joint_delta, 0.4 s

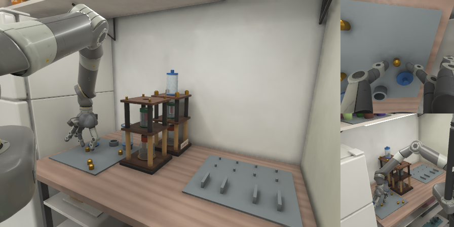R joints -37 62 37 82 -55 56 -47, 362 575 46, -3 6 -100, -47 88 7, 44, tips 0 -34 176, 30 119 162, 0 33 178, -30 125 157. Torso joints 803. Base. Camera 187 -419 417, 56 80 -21, 82 -57 2

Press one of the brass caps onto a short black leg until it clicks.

R498508496499498491505487t500508500i500506494m500494500r500500500 B500500500
